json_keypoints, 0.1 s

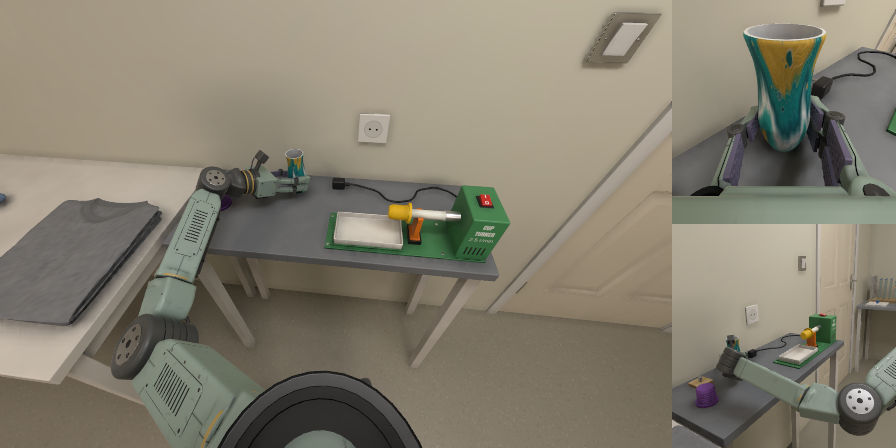R 900 15 41, 47 -81 -34, -86 -50 0, 55. Base. Head -8 46. Camera 236 -11 523, 69 -10 -72, -14 -99 0
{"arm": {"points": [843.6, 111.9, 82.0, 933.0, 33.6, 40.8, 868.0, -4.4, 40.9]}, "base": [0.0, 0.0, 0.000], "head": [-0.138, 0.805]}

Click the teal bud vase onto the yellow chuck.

{"arm": {"points": [839.2, 109.1, 96.8, 924.7, 28.9, 55.0, 867.6, -4.5, 54.7]}}
